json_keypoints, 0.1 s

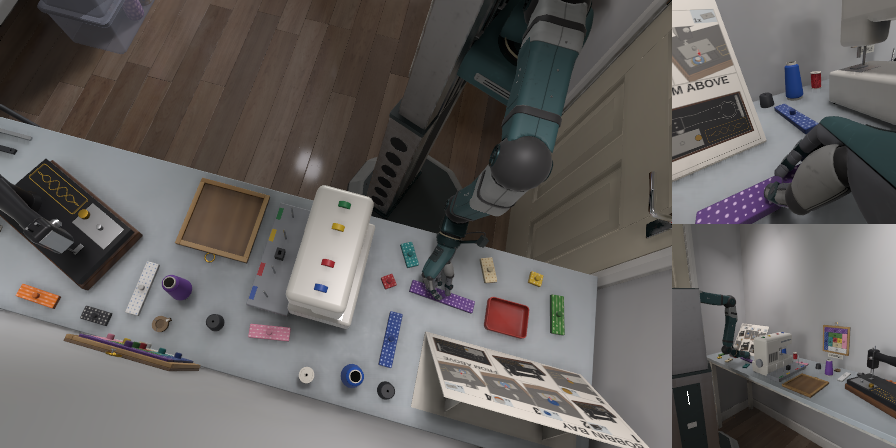R 253 -442 26, 68 -32 -66, -43 -90 0, 2, tips 16 35 124, 16 60 125, 6 44 69. Base. Camera 94 -805 1141, -16 29 -94, 80 60 5
{"arm": {"points": [172.1, -403.2, 105.2, 258.0, -432.2, 25.9, 248.6, -451.7, 25.8], "thumb": [16.1, 35.4, 124.3], "index": [15.6, 60.4, 125.1], "middle": [6.4, 43.9, 68.9]}, "base": [0.0, 0.0, 0.000]}

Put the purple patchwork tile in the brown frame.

{"arm": {"points": [171.8, -403.4, 104.9, 257.5, -432.9, 25.6, 248.9, -451.0, 25.5], "thumb": [15.2, 39.8, 123.2], "index": [16.1, 55.9, 123.9], "middle": [6.3, 43.8, 67.7]}, "base": [-0.1, 0.0, 0.000]}
